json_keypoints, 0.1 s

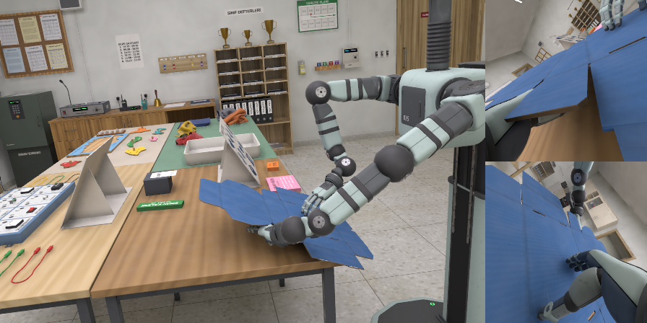R 440 -43 797, 41 1 -91, 71 63 32, 81, tips 14 -10 103, 18 89 104, 3 89 105, -11 90 102. L 634 137 786, 15 -34 -93, -38 85 -37, 50, tips 20 -62 87, 22 -121 81, 3 -129 85, -15 -122 82. Base. Camera 747 1166 1355, -6 -96 -27, -99 9 -10
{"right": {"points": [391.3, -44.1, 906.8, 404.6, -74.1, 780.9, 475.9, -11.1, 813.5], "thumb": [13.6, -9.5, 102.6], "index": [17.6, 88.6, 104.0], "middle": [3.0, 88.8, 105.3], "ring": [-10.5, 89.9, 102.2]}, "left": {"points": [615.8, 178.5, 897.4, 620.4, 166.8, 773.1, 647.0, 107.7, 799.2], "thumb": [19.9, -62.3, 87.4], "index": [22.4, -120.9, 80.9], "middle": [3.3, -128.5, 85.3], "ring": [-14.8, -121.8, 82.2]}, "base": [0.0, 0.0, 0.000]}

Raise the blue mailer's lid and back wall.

{"right": {"points": [409.9, -45.8, 909.2, 409.1, -74.5, 782.4, 483.8, -12.7, 807.5], "thumb": [19.1, -5.9, 103.4], "index": [17.8, 89.0, 104.3], "middle": [3.1, 84.8, 106.3]}, "left": {"points": [616.8, 177.8, 896.6, 622.1, 166.0, 772.5, 648.3, 108.0, 798.1], "thumb": [19.6, -63.9, 85.0], "index": [22.4, -120.9, 80.5], "middle": [3.4, -128.7, 85.2], "ring": [-14.9, -122.0, 81.5]}, "base": [0.1, 0.0, 0.000]}
